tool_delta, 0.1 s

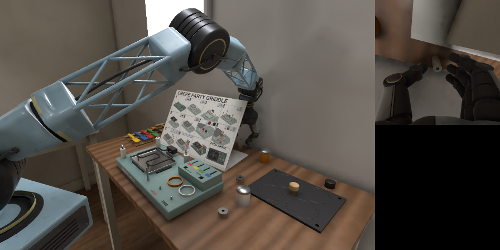R 246 432 975, -4 97 24, -86 -15 48, 46, tips 0 -36 176, 30 34 178, 0 33 178, -30 34 178. Base. Camera 484, -1 34 94, 100 3 0

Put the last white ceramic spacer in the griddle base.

R500500507511503499480t500512500i500488500m500488500r500489500 B500500500
